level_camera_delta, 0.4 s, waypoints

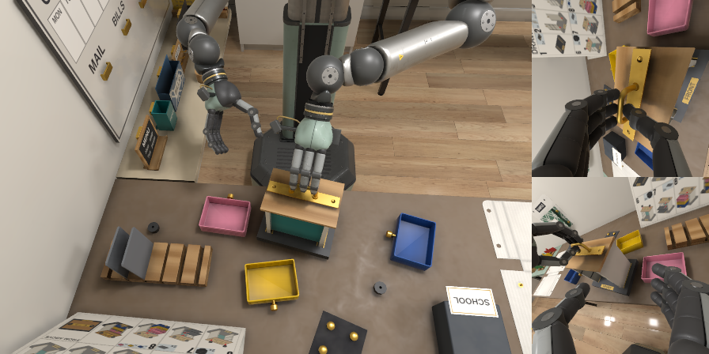R -91 672 506, 34 51 -79, -90 43 -11, 89, tips 0 -54 145, 23 53 147, 0 53 147, -23 53 146. L 64 656 368, -17 74 -65, 20 67 71, 4, tips 0 12 145, 23 -9 147, 0 -10 146, -23 -10 146. Base. Camera 1661, -3 86 51, 100 3 0

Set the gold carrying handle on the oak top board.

R500500500500500500501t500500500i500500500m500500500r500500500 L500510500500500500496t500487494i500507497m500506498r500506498 B500500500
